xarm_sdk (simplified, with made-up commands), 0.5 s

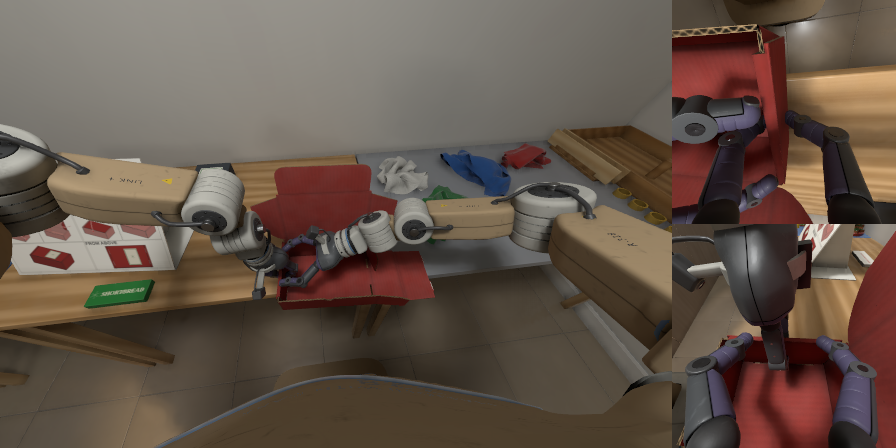R 374 77 894, 4 88 -47, 100 -5 -1, 75, tips 0 -45 146, 0 47 147. L 376 96 842, 15 -12 -98, 7 99 -11, 3, tips 0 7 144, 0 -12 145. Base. Head -7 51. Camera 97 -9 1373, 63 -8 -78, -12 -99 0
right.set_servo_cartesian([373.7, 76.8, 894.0, -179.2, -61.7, 86.3])
right.set_gripper_position(505)
right.move_thumb(0.0, -44.7, 146.0)
right.move_index(0.0, 46.7, 146.7)
left.set_servo_cartesian([375.9, 95.6, 842.0, -173.5, 9.2, 176.7])
left.set_gripper_position(19)
left.move_thumb(0.0, 7.1, 144.2)
left.move_index(0.0, -12.4, 145.5)
base.move(0.0, 0.0, 0.0)
head.move(-7.1, 50.7)

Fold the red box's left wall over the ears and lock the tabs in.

right.set_servo_cartesian([355.3, -27.3, 923.5, -179.0, -61.6, 86.1])
right.set_gripper_position(755)
right.move_thumb(0.0, -69.9, 146.0)
right.move_index(0.0, 68.2, 146.7)
left.set_servo_cartesian([375.0, 95.1, 842.9, -173.5, 9.2, 176.7])
left.set_gripper_position(0)
left.move_thumb(0.0, -10.1, 134.9)
left.move_index(0.0, 15.6, 130.5)
base.move(0.0, 0.1, 0.0)
